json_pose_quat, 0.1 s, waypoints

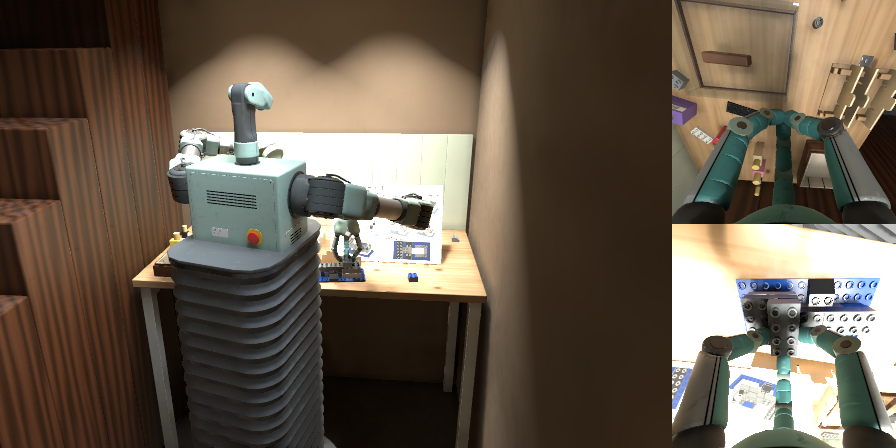R 442 -127 69, 0 0 -100, 13 99 0, 31, tips 0 -25 147, 22 12 147, -18 10 145. L 530 204 169, 1 0 -100, -63 -77 0, 0, tips 0 8 146, 8 -3 147, -6 -4 147. Base. Camera -1145 -713 810, 87 34 -34, 36 -93 -1
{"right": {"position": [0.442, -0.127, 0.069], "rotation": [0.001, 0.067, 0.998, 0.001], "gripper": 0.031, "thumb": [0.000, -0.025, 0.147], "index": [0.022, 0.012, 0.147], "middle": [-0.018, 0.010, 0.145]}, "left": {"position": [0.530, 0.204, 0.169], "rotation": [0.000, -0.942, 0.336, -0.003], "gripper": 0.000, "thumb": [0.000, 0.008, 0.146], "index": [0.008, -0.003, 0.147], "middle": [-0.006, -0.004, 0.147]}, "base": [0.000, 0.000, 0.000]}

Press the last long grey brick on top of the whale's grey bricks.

{"right": {"position": [0.443, -0.129, 0.069], "rotation": [-0.002, 0.067, 0.998, 0.001], "gripper": 0.016, "thumb": [0.000, -0.022, 0.145], "index": [0.019, 0.008, 0.145], "middle": [-0.017, 0.009, 0.144]}, "left": {"rotation": [0.000, -0.943, 0.332, 0.000], "thumb": [0.000, 0.004, 0.145], "index": [0.002, 0.001, 0.144], "middle": [0.000, -0.001, 0.144]}}
